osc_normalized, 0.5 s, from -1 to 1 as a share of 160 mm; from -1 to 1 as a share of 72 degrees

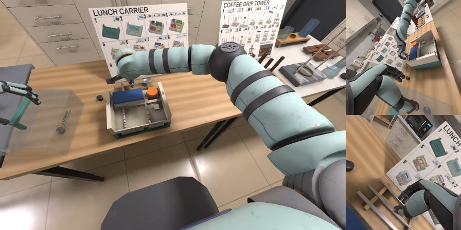R 639 18 55, 0 0 -100, 100 6 0, 15, tips 13 25 105, 17 53 105, 3 53 106. L 450 283 213, 0 0 -100, -67 74 0, 61, tips 13 -3 104, 18 -76 105, 3 -76 106. Base. Camera 180 -21 510, 47 -19 -86, -28 -96 6

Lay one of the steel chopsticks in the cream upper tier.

[-0.016, -0.009, -0.187, -0.001, 0.001, -0.007, 0.86, -0.001, 0.039, 0.000, 0.000, -0.033, -0.002, 0.000, -0.040, 0.000, 0.000, 0.000, 0.000, 0.000, 0.000, 0.000, -0.50, 0.000, 0.000, 0.000, 0.000, 0.000, 0.000, 0.000, 0.000, 0.000, 0.000, 0.000, 0.000]
